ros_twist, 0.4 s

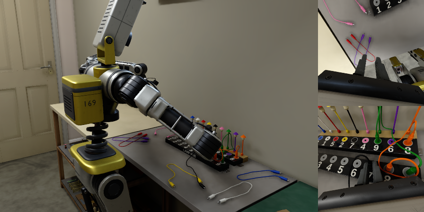R 494 -119 44, 71 31 -64, 40 -92 0, 11. L 337 258 215, 0 0 -100, -56 -83 0, 25. Base. Camera -414 -1078 643, 53 81 -27, 84 -55 -1

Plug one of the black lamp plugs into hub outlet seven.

right_twist: {linear: {x: 0.003, y: 0.004, z: 0.014}, angular: {x: -0.01, y: -0.02, z: 0.00}}
right_gripper: {position: 0.000}
left_twist: {linear: {x: 0.000, y: 0.000, z: 0.000}, angular: {x: 0.00, y: 0.00, z: 0.00}}
left_gripper: {position: 0.025}
cmd_vel: {linear: {x: 0.000, y: 0.000}, angular: {z: 0.000}}
